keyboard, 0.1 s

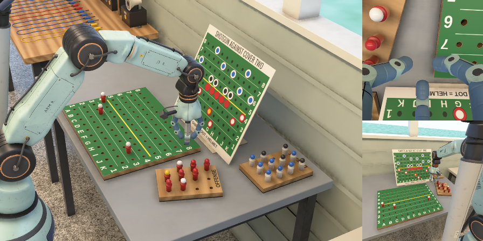R 28 987 1416, -1 100 1, 1 -1 100, 29, tips 0 -23 147, 19 11 147, -20 11 146. Base. Camera 1092, 0 55 84, 100 -1 0

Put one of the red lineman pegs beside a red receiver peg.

> d15 f3 s16
